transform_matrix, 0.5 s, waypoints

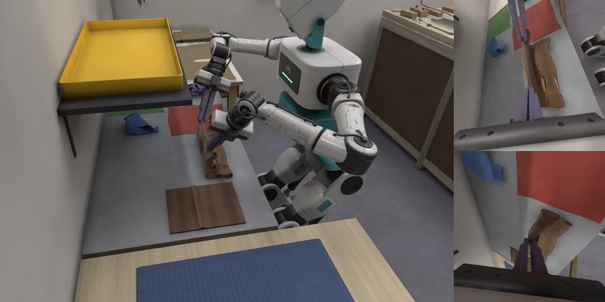R 476 14 110, 37 49 -79, -91 3 -42, 7. L 480 203 109, 35 -50 -79, -91 2 -42, 2. Base. Camera 657 1172 756, -19 -80 -56, -97 22 1
right matrix: 0.185 -0.909 0.374 0.476 -0.870 0.025 0.493 0.014 -0.457 -0.416 -0.786 0.110; gripper: 0.007
left matrix: -0.225 -0.909 0.351 0.480 -0.863 0.019 -0.504 0.203 0.452 -0.416 -0.789 0.109; gripper: 0.002
base: 0.000 0.000 0.000

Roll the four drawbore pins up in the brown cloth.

right matrix: 0.185 -0.910 0.370 0.455 -0.870 0.023 0.492 0.014 -0.457 -0.413 -0.788 0.113; gripper: 0.006
left matrix: -0.229 -0.907 0.354 0.458 -0.862 0.020 -0.506 0.203 0.452 -0.421 -0.787 0.113; gripper: 0.005
